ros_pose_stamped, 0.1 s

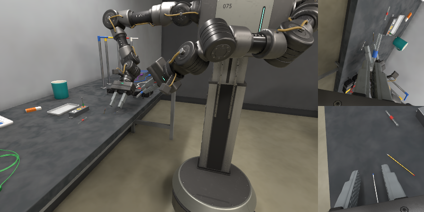R 333 -510 839, 71 -7 -70, -11 -99 -1, 37. L 449 -310 966, -29 -78 -56, 11 -60 79, 6. Camera 1012 -88 1128, -89 -27 -35, -30 95 2
right_pose: {position: {x: 0.3334, y: -0.5100, z: 0.8387}, orientation: {x: 0.919, y: -0.053, z: 0.390, w: 0.015}}
right_gripper: {position: 0.0369}
left_pose: {position: {x: 0.4490, y: -0.3103, z: 0.9663}, orientation: {x: 0.882, y: -0.016, z: -0.156, w: 0.445}}
left_gripper: {position: 0.0062}

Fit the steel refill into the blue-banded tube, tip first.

right_pose: {position: {x: 0.3318, y: -0.5115, z: 0.8294}, orientation: {x: 0.918, y: -0.049, z: 0.393, w: 0.020}}
right_gripper: {position: 0.0384}
left_pose: {position: {x: 0.4491, y: -0.3093, z: 0.9661}, orientation: {x: 0.882, y: -0.016, z: -0.155, w: 0.445}}
left_gripper: {position: 0.0000}
